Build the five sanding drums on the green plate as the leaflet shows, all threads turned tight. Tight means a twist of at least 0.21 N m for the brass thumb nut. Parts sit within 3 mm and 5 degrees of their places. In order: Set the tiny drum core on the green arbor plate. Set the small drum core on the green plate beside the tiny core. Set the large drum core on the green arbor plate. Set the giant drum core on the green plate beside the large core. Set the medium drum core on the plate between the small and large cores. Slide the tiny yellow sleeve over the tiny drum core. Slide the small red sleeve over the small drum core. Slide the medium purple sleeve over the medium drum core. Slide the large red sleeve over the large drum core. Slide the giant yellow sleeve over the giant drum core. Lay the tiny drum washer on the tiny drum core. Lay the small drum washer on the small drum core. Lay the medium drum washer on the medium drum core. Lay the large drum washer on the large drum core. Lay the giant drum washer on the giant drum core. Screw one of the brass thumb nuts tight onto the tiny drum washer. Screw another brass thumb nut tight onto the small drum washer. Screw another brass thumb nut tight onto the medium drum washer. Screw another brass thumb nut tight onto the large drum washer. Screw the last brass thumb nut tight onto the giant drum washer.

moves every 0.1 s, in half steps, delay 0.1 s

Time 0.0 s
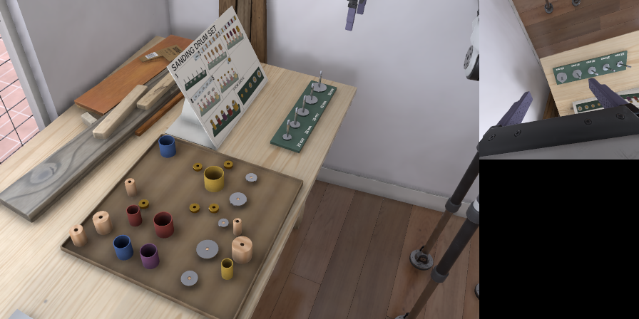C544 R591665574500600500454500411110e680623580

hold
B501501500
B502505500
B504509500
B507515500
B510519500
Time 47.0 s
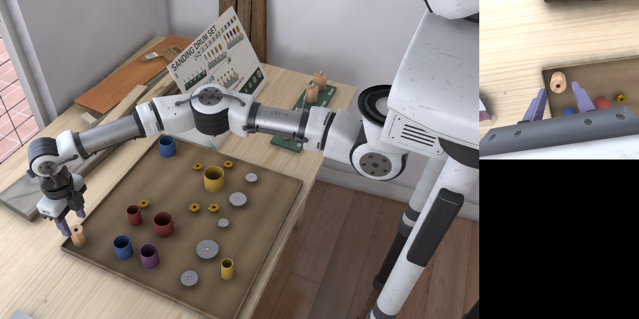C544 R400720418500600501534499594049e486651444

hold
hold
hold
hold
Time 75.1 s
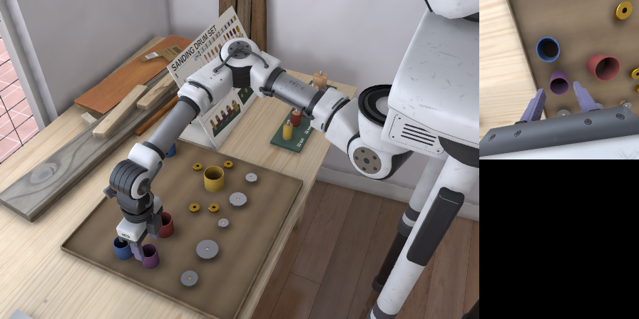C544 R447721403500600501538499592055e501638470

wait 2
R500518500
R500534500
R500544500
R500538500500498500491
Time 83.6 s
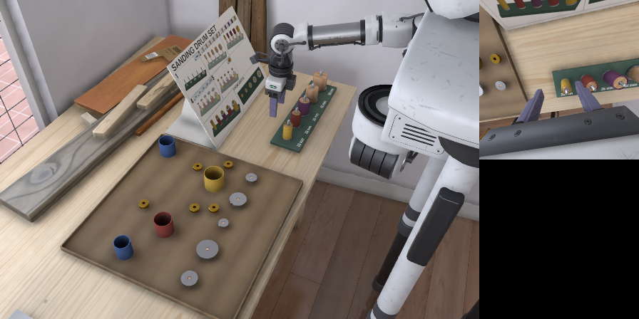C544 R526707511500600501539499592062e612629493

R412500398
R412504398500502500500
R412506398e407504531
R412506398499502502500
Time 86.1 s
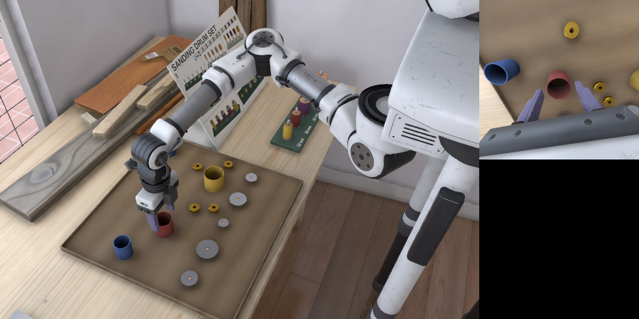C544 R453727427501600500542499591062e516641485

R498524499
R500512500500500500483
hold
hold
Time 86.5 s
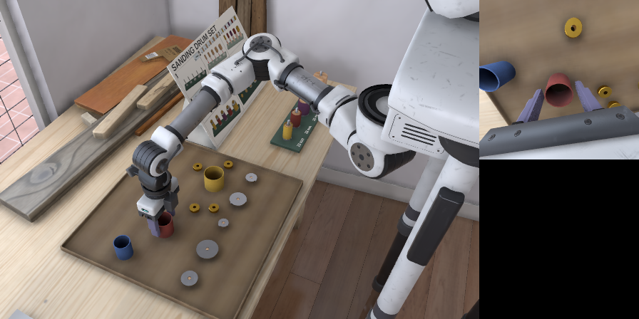C544 R453730427501600500543499590049e515643485

hold
R500496503
R505478507e511496509
R513456516e525482517
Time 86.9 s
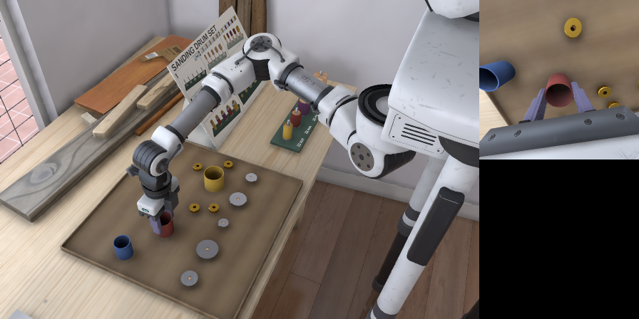C544 R453729427501600500543499590046e515643485

R535442543
R557442573
R574448594
R580458599
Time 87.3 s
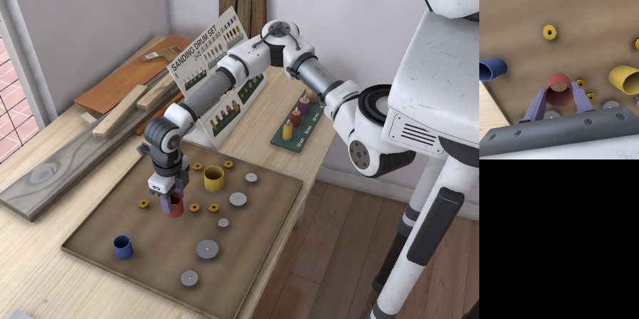C544 R463717440500600500543500590046e531635494

R582464600
R583468601
R585470602
R585474602
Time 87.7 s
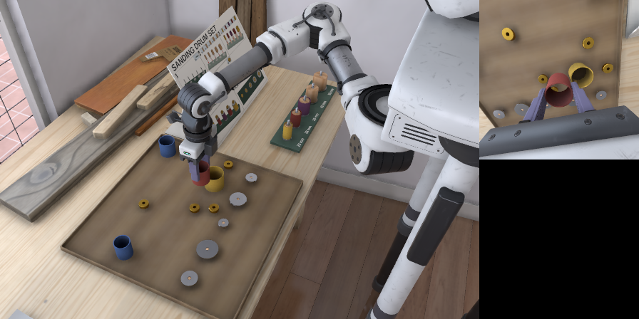C544 R478711458500600500543500590046e551630500

R584476604
R584478604
R584480604
R584480604
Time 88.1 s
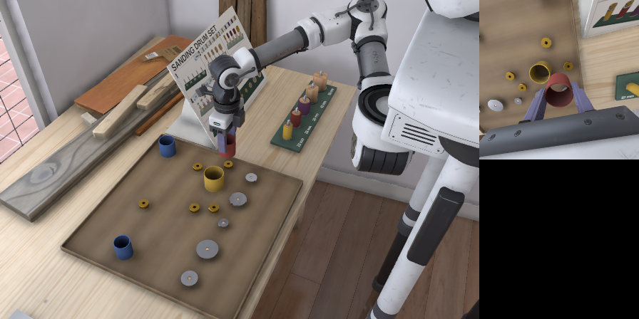C544 R498706481501600500543500590046e583627501

R584482604
R584484604e598506475
R585486605
R585486605
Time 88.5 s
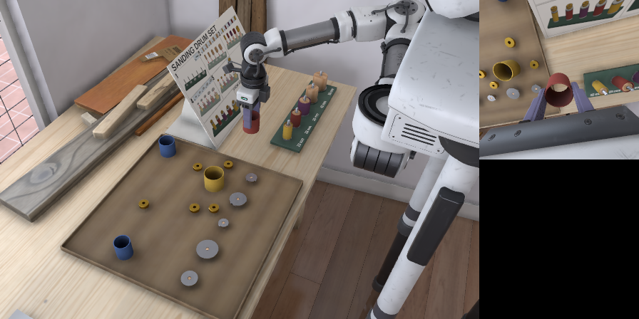C544 R515702503501600500543500590046e603627496

R585488605
R584490604
R585492605
R585494605
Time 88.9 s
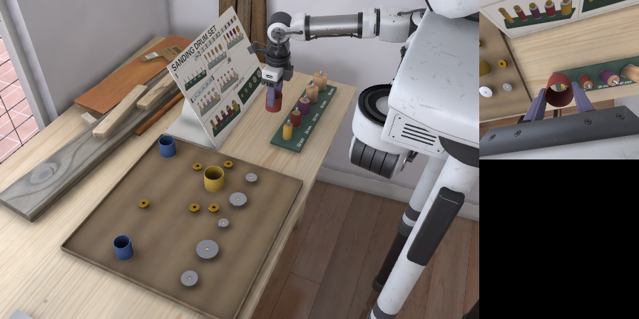C544 R532700524501600499543500590046e615629491

R585496605
R585500605
R585504605
R585510605
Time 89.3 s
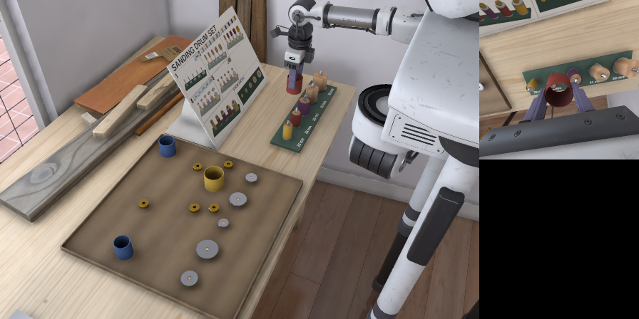C544 R550700545501600499543500590046e620632489

R579518600
R572528590
R550536562503500500500
R527538534
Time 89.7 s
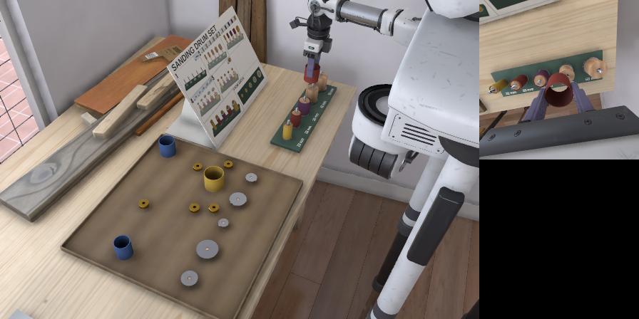C544 R565705563501600499543500590046e618637491

R506524512
R499510504
hold
hold
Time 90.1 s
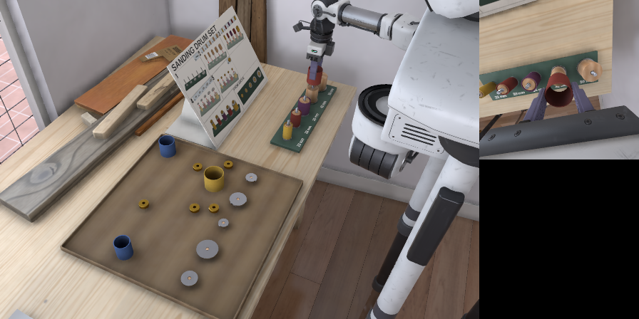C544 R566708564501600500543500590046e618639492

R500518497
R501536498
R501540498
R499528502
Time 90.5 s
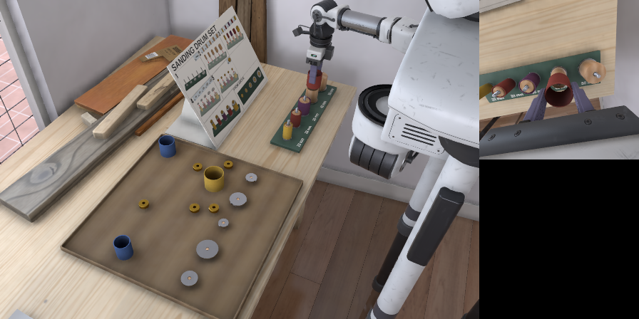C544 R566713564501600500543499590046e618642492

R498528499
R500536500
R500544500
R500546500
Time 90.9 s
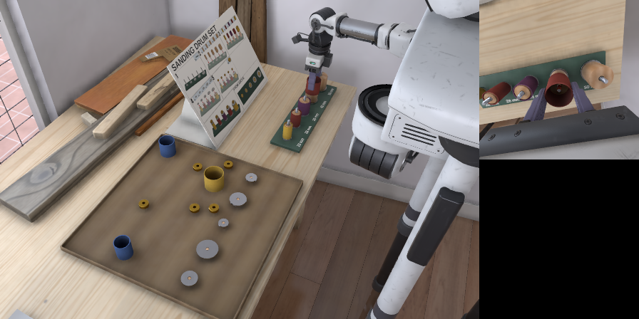C544 R566720564501600500543499590046e618645493

R500540500
R500528500
R500514500
hold
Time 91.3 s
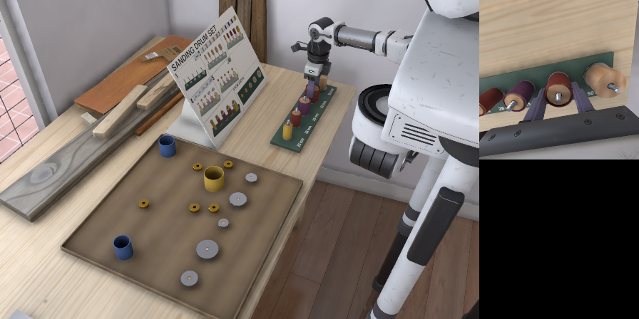C544 R566726564501600500543499590046e617648493

hold
R500500500500500500514
hold
hold
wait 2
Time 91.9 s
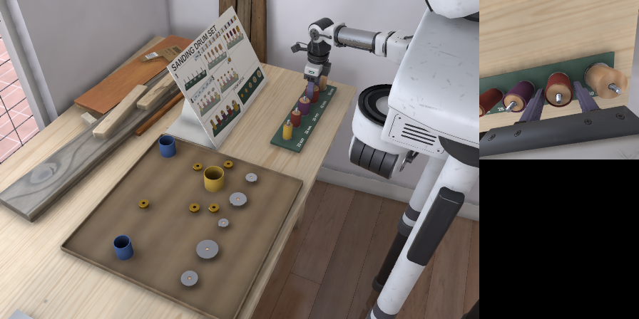C544 R566726564501600500543499590060e618648493

hold
R500488500
R500464500
R491436493
R472416481
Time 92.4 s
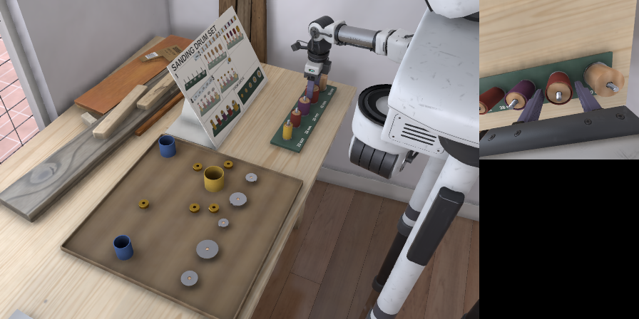C544 R566724564501600500543499590060e618647493

R444422461500502500510
R416444442500504500500
R398470425497506500500
R393484419497506500500
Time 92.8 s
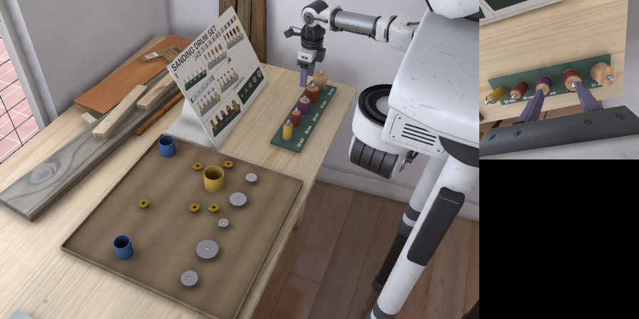C544 R556709557501600501544499590064e617638492

R397490414500506500500e472490513
R400496411500506500500
R402500408500506500500
R406502406499508502500
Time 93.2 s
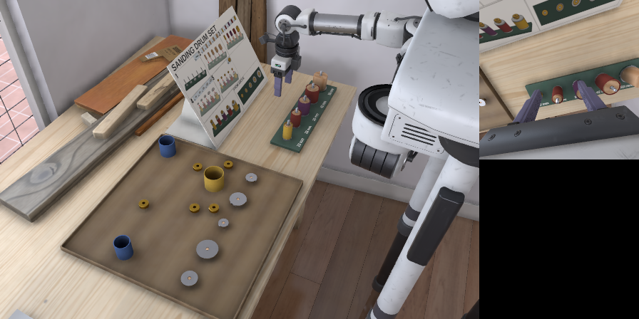C544 R534706540501600501548499588070e611635495

R410504401499508502500
R412506398499508502500
R416510396500508500500
R422512393500508500500
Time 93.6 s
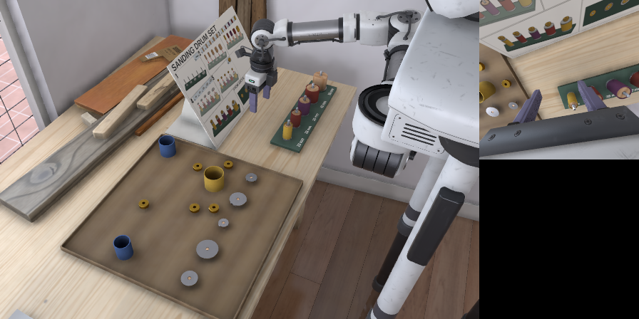C544 R516707520501600501553499585070e601633498

R426514391500506500500
R427516389499506502500
R431520387497506500500
R435524385498506499500
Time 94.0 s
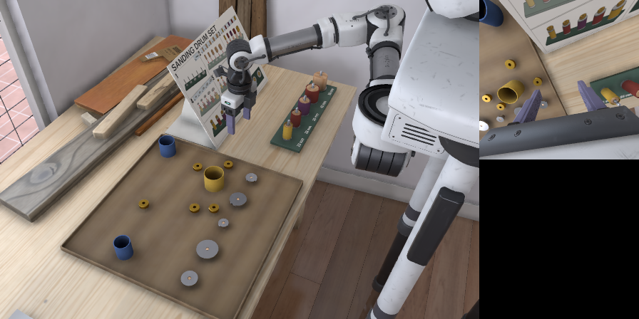C544 R498711495501600501557499582070e583632503

R441528387500506500500e411516509
R447532392500506500500
R460536412
R474534439499502502500
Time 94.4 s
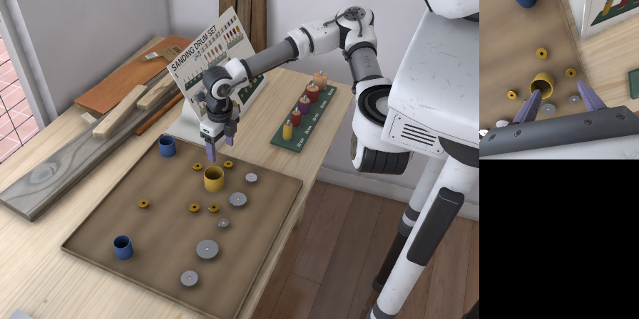C544 R486717473501600501561499580070e565635504

R488526470
R496512489
hold
hold
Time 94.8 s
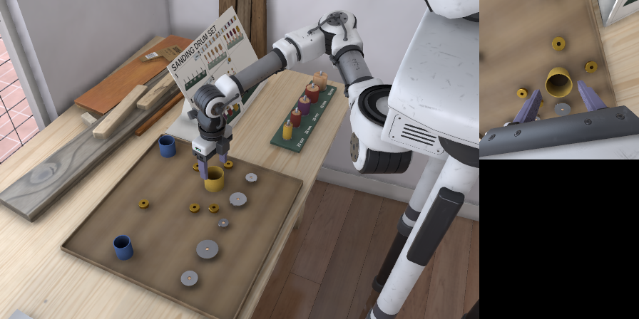C544 R484721467500600500561499579070e562637504

R500518500
R500536500
R500544500
R499538502500500500491
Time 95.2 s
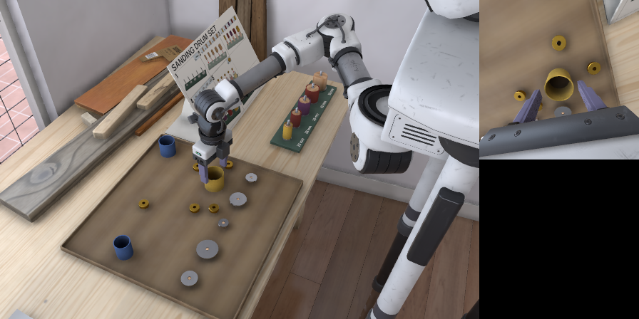C544 R484727467501600500561499579070e561640504

R500524500
R502512501500500500482
hold
hold
